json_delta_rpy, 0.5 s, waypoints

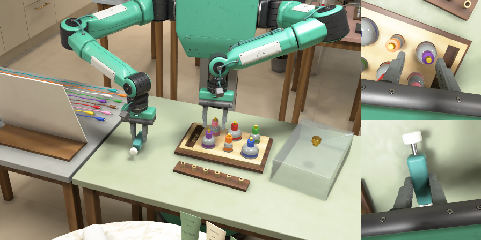R 612 -187 47, 1 0 -100, -2 -100 -1, 27. L 574 67 115, 19 1 -98, 2 -100 0, 52. Base. Camera 1887 215 959, -83 -17 -53, -21 98 1

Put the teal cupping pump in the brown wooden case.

{"right": {"position": {"x": -60.6, "y": 127.6, "z": 25.9}, "rotation": {"roll": -0.2, "pitch": 0.1, "yaw": -4.4}, "grip": 0.15}, "left": {"position": {"x": 3.2, "y": 131.3, "z": 31.8}, "rotation": {"roll": -0.1, "pitch": -0.3, "yaw": 0.1}}, "base": {"forward": 0.0, "left": 0.1, "turn_left": 0.0}}
